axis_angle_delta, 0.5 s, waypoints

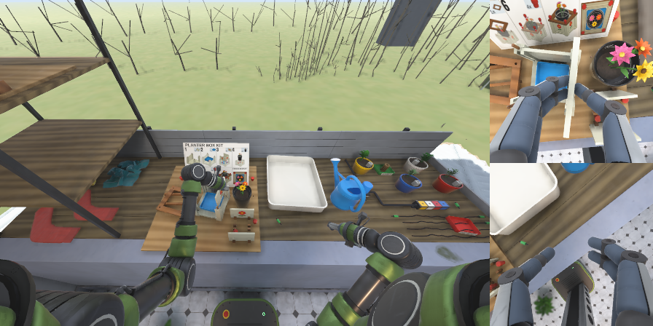R 371 -390 255, 37 -18 -91, -55 -83 -6, 50, tips 0 -34 145, 12 33 146, -12 33 146. L 612 128 226, 39 -3 -92, -21 -98 -6, 2, tips 0 10 145, 12 -9 147, -12 -9 147. Base. Head 0 46. Camera 114 -1 928, 70 0 -72, 0 -100 0

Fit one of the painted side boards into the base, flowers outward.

right position: 0.0 0.0 0.0; gripper: 5.0; thumb: 0.0 0.0 0.0; index: 0.0 0.0 0.0; middle: 0.0 0.0 0.0
left position: -0.1 0.0 -0.7; gripper: 0.0; thumb: 0.0 -1.6 -0.7; index: 0.0 1.6 -0.7; middle: 0.0 1.6 -0.7
base: 0.0 0.0 0.0
